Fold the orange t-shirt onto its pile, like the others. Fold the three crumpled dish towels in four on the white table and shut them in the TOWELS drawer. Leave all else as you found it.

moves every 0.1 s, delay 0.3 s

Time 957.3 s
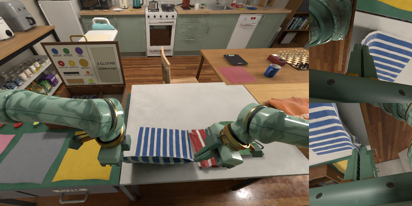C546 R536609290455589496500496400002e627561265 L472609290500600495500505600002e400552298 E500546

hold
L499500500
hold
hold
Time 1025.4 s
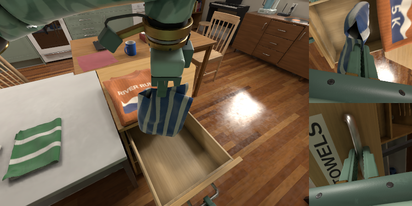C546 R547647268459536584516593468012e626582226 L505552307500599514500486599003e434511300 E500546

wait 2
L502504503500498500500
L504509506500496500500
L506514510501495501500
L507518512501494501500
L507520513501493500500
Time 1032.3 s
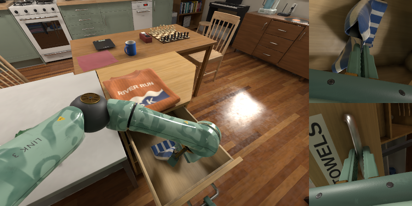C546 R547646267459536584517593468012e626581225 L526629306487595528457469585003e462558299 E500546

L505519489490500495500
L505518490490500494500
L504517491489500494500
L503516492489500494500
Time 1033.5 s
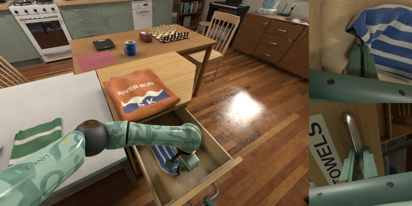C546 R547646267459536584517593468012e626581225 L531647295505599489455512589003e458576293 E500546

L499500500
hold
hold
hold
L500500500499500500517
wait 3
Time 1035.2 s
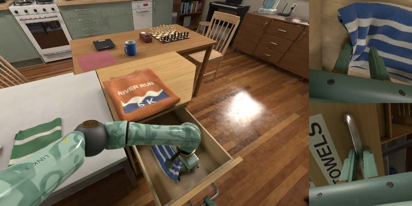C546 R547646267459536584517593468012e626581225 L531647295506599488455514588030e457576293 E500546

L506499488490500495500
L506498488490500495500
L505497491489500495500
L503494494492500496500
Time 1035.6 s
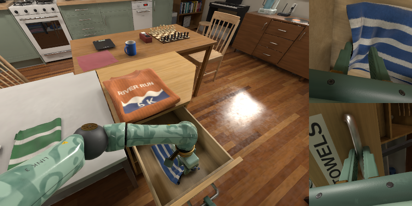C546 R547646267459536584517593468012e626581225 L533647292512596475456527586030e457579292 E500546

L501489497
L500484499
L500480500
L500478501501500501500
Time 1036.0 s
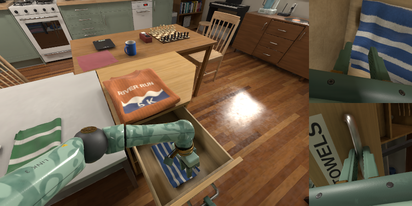C546 R547646267459536584517593468012e626581225 L535645288517592464458540581030e456581291 E500546

L500478501502500501500
L499479501503500502503
L498481502505500502500
L497481504506500503503
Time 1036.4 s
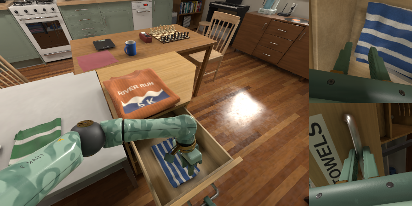C546 R547646267459536584517593468012e626581225 L535637288517592465458539582030e455577294 E500546

L496481505506500503500
L495482506506500503500
L494482507506500503500
L493482508506500503503
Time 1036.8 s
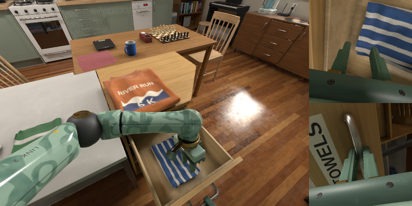C546 R547646267459536584517593468012e626581226 L534629290514595472456531584035e454571297 E500546

L493483509506500503500
L492483510506500503500
L491483511506500503500
L492485510505500503503
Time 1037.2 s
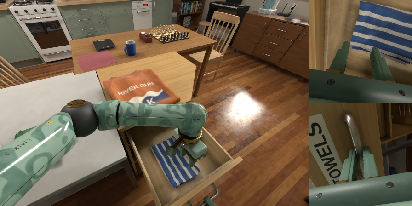C546 R547646267459536584517593468012e626581226 L531622293510598481456522587038e453564300 E500546

L493489508504500502500
L496494505
L498497502501500501500
hold
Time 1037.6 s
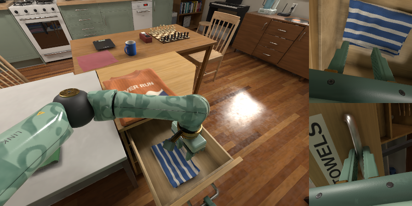C546 R547646267459536584517593468012e626581226 L528615297506599489455513588041e452557302 E500546

L500500500
hold
R499500502 L500499500
Re497499500 L500495500e500489499
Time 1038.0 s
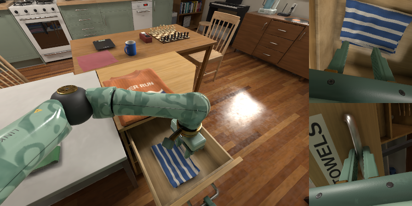C546 R547646267459536584517593468012e626581226 L527614298504599490455511588041e452555303 E500546

Re495497499 L500490500e500479498
R499501502e493495498 L500485500e501474496
Re492494498 L500483499e501474494
Re491493497 L499482500e500473493
R499500502e491492497 L499481500e500474493
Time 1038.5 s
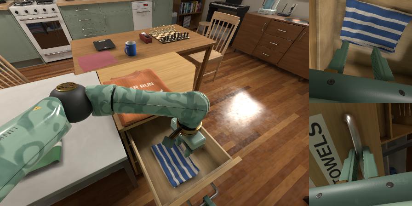C546 R547648268459536584516593468012e625583226 L527614299504599490455511588041e452552303 E500546

Re491492498 L500481500e501476493
Re491492498 L500483500e501478493
Re493493498 L500486500e500482495
R499499503e494495499 L499489500e500486496
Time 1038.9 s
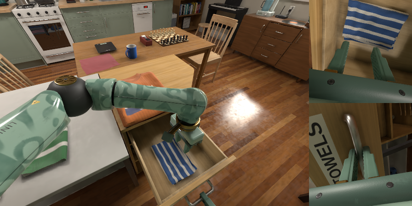C546 R547656273459535584516594469012e622587229 L527614303504599490455511589041e453549305 E500546

Re497497500 L499494501e500491498
Le500495499
hold
hold
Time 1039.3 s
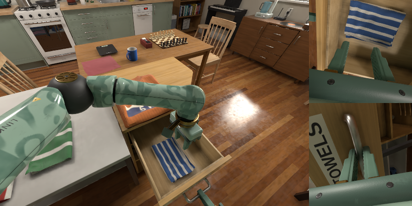C546 R547663276459535584516594469012e619591231 L527615306504599490455511588041e453548306 E500546

L490495498501500500500
L478490497502501500504
L465485497503501501500
L457483496504501502507
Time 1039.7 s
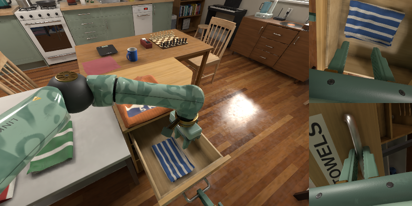C546 R547664276459536584516593468012e619591231 L527615307504599490455511589041e453547306 E500546

L453484495505502503500
L452486495504502503500
L451490495503502502500
L450492495502501502500
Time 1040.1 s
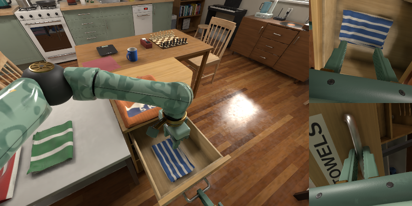C546 R547664276459536584516593468012e619591231 L514610306503600495456506589048e441541307 E500546

L450494494501501502500
L450495494501502501503
L450496494501502501500
L449496494e452501477
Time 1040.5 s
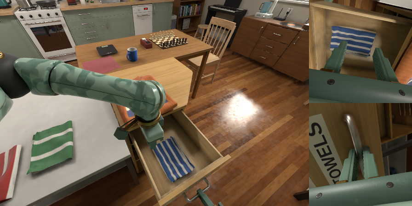C546 R547664276459536584516593468012e619591231 L494606304501600501458500591048e422535305 E500546

L449496494500501502500
L449497494501502502500
L449498494
L449499493501501501500
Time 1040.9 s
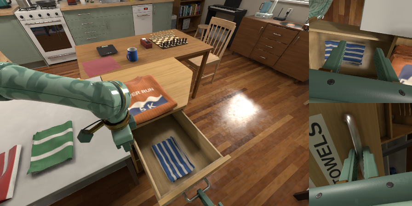C546 R547664276459536584516593468012e619591231 L473603302500600502460498591051e401534298 E500546

L449500492501501502500
L450501492
L450504492501501502500
L450507492501502501500
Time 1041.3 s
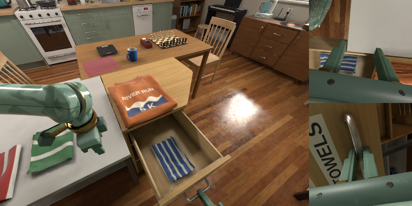C546 R547663276459536584516593468012e619591231 L452602300499600504462496592051e382535283 E500546

L451509492501502501500
L451510491501501502500
L451512491
L453513491501501502500
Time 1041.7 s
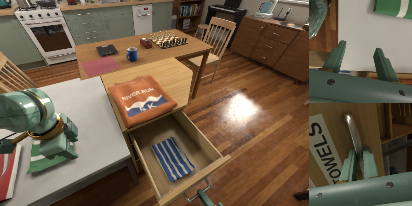C546 R547663276459536584516593468012e619591231 L432604297498600506464493593051e368538262 E500546

L462512492
L473508495501500501500
L487504498
hold
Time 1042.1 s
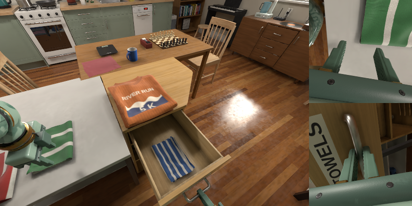C546 R547663276459536584516593468012e619591231 L411609293497600508465491593051e361541240 E500546

hold
L500500500
L499500500
L497503501
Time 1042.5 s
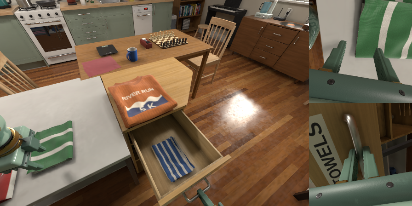C546 R547663276459536584516593468012e619591231 L404611292496600509465490593051e361541233 E500546

L495507502500499500500
L494512502500498500500
L493515502501497500500
L493516502501497500500
L494516502501497500500
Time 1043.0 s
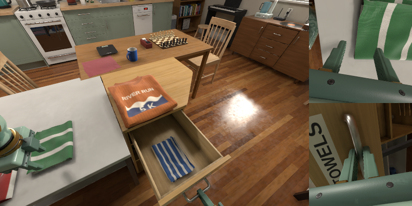C546 R547663276459536584516593468012e619591231 L403612293496600509465490593051e361541233 E500546

L495516502
L496516502501498500500
L497517501501498500500
L498517501
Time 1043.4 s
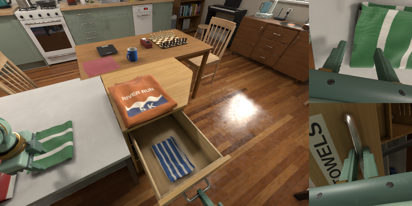C546 R547663276459536584516593468012e619591231 L401619293496599510461490591051e361542233 E500546

L499513501501499501500
L499509501
hold
hold
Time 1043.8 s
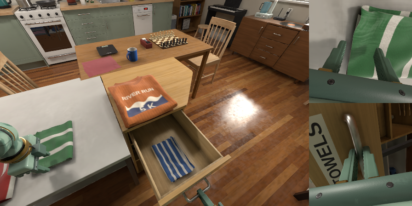C546 R547663276459536584517593468012e619591231 L399627294496599510459489590051e361543235 E500546

hold
L500500500
L500501500
hold
L500501500
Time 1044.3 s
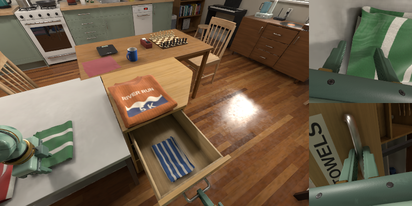C546 R547663276459536584517593468012e619591231 L399629294495599511458488590051e361543237 E500546

L500501500
L500501500
L500501500
hold
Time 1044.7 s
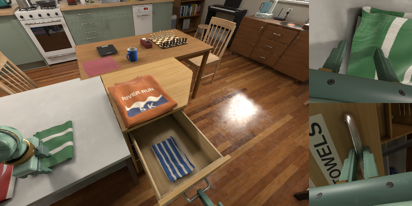C546 R547663276459536584517593468012e619591231 L399629294495599511458488590051e361543237 E500546

L500501500
hold
L500501500
L500501501
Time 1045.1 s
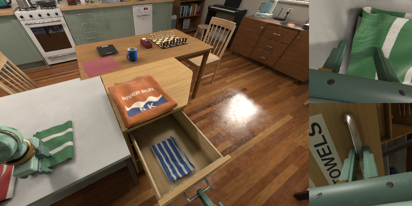C546 R547663276459536584517593468012e619591231 L399630294495599511458488590051e361543237 E500546

L499501501500500500495
L499501501
L499501502501500500494
L499501503502500501500
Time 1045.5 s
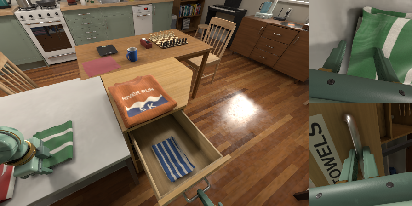C546 R547663276459536584517593468012e619591231 L399630294495599511458488590051e361544237 E500546

L499501503502500501495
L498501503502500501500
L498501503503500501494
L498501503503500502500
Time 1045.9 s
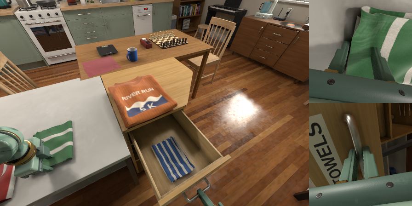C546 R547663276459536584517593468012e619591232 L399631295494599512458486590040e361544237 E500546

L499501503503500502494
L498502504504500502500
L499501503504500502492
L498501504504499502494
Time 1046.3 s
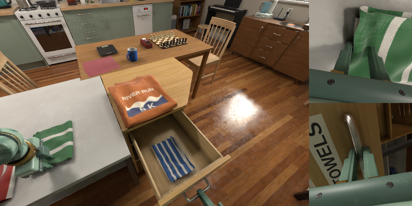C546 R547663276459536584517593468012e619591232 L398631296493599515459483589029e361544237 E500546

L499501503503499501492
L499502502502500501491
L499502501501500500495
L500501500500500500494
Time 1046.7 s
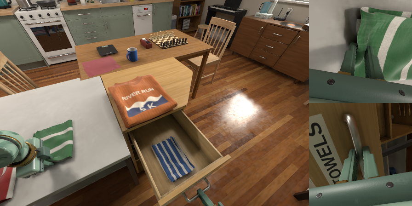C546 R547663276459536584517593468012e619591232 L398631297490597520459478588018e361544237 E500546

L500501500500500500500
hold
hold
hold
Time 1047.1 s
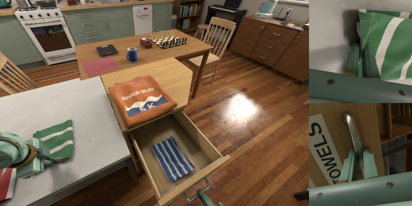C546 R547663276459536584517593468012e619591232 L398631297490597522459476588008e361544236 E500546

L500502500
hold
hold
L500501500
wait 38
L500496501
L500492501
L499487502
L499483502
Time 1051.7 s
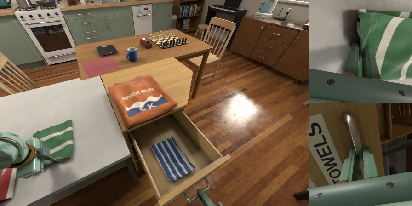C546 R547663276459536584517593468012e619591232 L398631297490597522459476588008e361544236 E500546

L499481503
L498481504499499499500
L498481504
L498482505498500499500
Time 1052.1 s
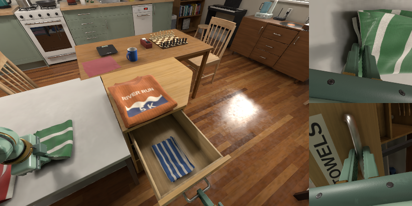C546 R547663276459536584517593468012e619591231 L397625298490597522459476588008e361543234 E500546

L498482506
L497483506
L497486505499500500500
L498490504
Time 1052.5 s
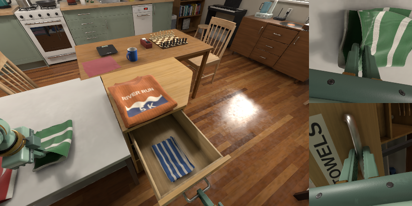C546 R547663276459536584517593468012e619591232 L397617300491598520458478588008e361542233 E500546

L499495502
hold
hold
hold
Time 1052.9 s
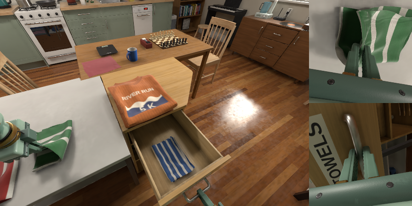C546 R547663276459536584517593468012e619591231 L396612302491598519459479589008e361541233 E500546

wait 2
L500504499499500499500
L501509497
L502514496499500499500
L503516495499500499500
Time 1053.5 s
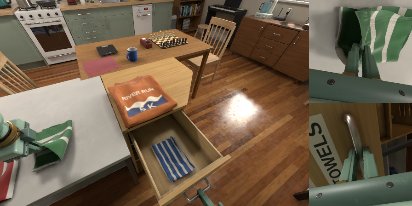C546 R547663276459536584517593468012e619591231 L396612302491598519459479588008e361541233 E500546

L504517494498500499500
L504517493498500499500
L504518493496500498500
L504517493495499498500
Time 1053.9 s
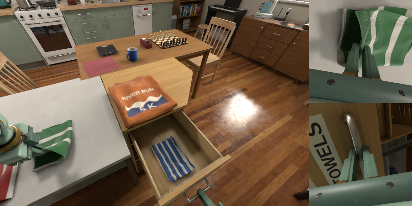C546 R547663276459536584517593468012e619591231 L396617300492598517458481589008e361542234 E500546

L503513494496500498500
L503508496497500498512
L502504497498500499500
L502501498498500500520
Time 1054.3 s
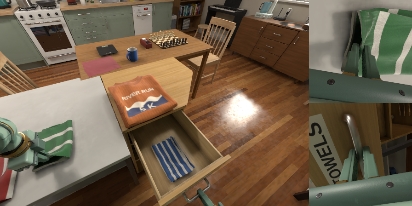C546 R547663276459536584517593468012e619591231 L398624298494599512457487589008e361543236 E500546

L502499498
L502499498499500499518
L502499498
L502499498499500499500
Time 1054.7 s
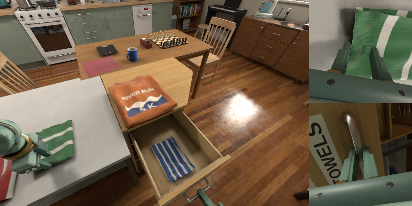C546 R547663276459536584517593468012e619591231 L399627296496600508457491590040e361543238 E500546

L503499498
L502500498499500500500
L501500499499500500500
hold
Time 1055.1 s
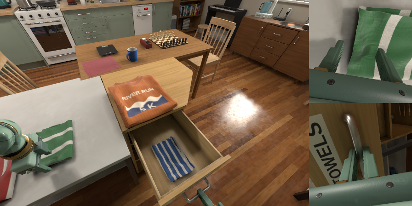C546 R547663276459536584517593468012e619591231 L400626295497600507457492590058e361543238 E500546

R499499502
hold
hold
L499502501
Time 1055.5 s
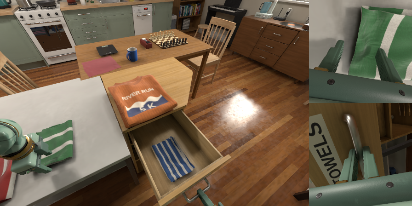C546 R547663276459536584517593468012e619591231 L400626295497600506457493590058e361543238 E500546

L499504503
L498506505
L497507506
L497506505
L498504503
hold
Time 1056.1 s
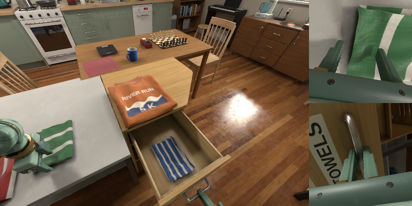C546 R547663276459536584517593468012e619591231 L400628296497600506457493590058e361544239 E500546

L500500501
hold
hold
hold
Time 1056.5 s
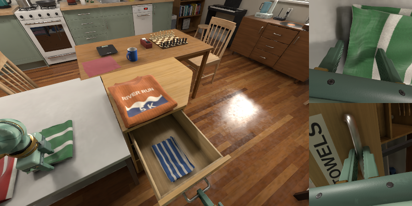C546 R547663276459536584517593468012e619591231 L399630297497600506457493590058e362544241 E500546

L500501500
L500502500
hold
L500501500
L500501500
L500502500
hold
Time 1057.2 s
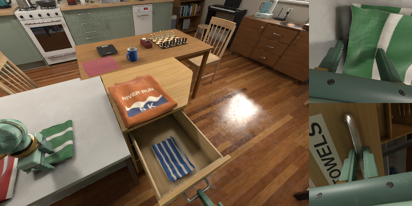C546 R547663276459536584517593468012e619591231 L399630298497600506457493590058e362544241 E500546

L500501499
L500501499
L499502500499500500495
L499503501
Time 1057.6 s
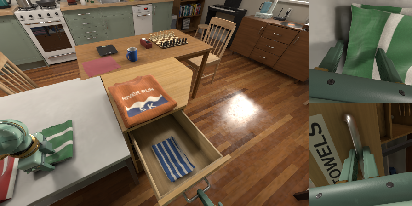C546 R547663276459536584517593468012e619591231 L399631298497600506457493590058e362544241 E500546

L498503502500500500491
L498502503501500501500
L497502504502500501491
L497502505
L498502504502500501496
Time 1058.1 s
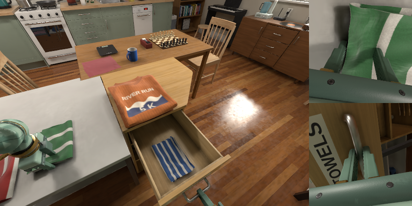C546 R547663276459536584517593468012e619591232 L399631298498600505457495590048e362545242 E500546

L497502505
L498502504502500501493
L497502505
L498502504502500501495
